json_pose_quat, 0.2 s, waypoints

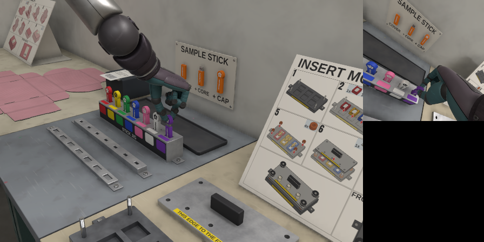R 604 -130 109, 4 0 -100, 100 -7 4, 0, tips 16 38 124, 17 57 125, 6 45 63, -10 43 56, -22 42 51. Base. Camera 145 -735 447, 58 70 -42, 78 -63 1
{"arm": {"position": [0.604, -0.130, 0.109], "rotation": [0.015, 0.732, 0.681, 0.014], "gripper": 0.000, "thumb": [0.016, 0.038, 0.124], "index": [0.017, 0.057, 0.125], "middle": [0.006, 0.045, 0.063], "ring": [-0.010, 0.043, 0.056], "little": [-0.022, 0.042, 0.051]}, "base": [0.000, 0.000, 0.000]}

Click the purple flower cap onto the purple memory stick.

{"arm": {"position": [0.604, -0.130, 0.106], "thumb": [0.018, 0.053, 0.119], "index": [0.018, 0.043, 0.120], "little": [-0.021, 0.041, 0.051]}}
